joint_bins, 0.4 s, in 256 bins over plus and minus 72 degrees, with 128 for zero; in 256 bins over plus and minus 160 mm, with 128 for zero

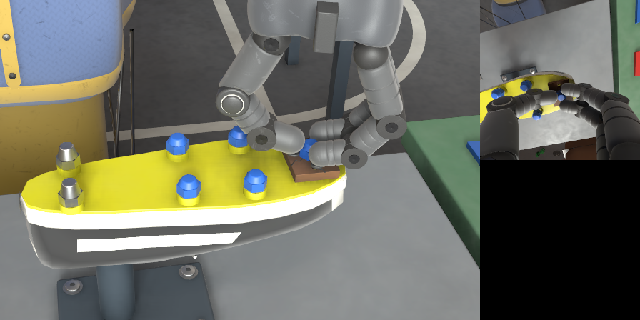R joints 127 -10 -100 96 -68 34 124, 548 332 174, 0 0 -100, 25 97 0, 3, tips 0 -15 158, 15 11 160, -15 10 159. Torso joints 548. Camera 1050 174 568, -77 16 -61, 17 99 4

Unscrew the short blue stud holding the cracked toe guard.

136 127 119 129 142 134 56 0 128 129 128 128 127 128 128 127 128 128
